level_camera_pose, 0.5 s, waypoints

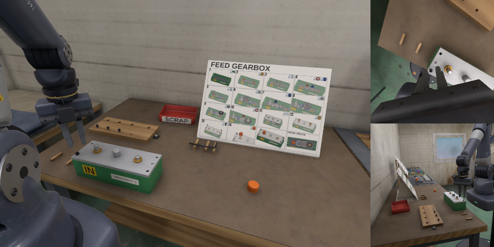R -285 288 419, 0 100 1, 87 0 49, 20. Base. Camera 394, 1 48 88, 100 -2 0
R429572355500600501587500549020 B500500500

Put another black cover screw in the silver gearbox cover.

R434571378500600500543500590030
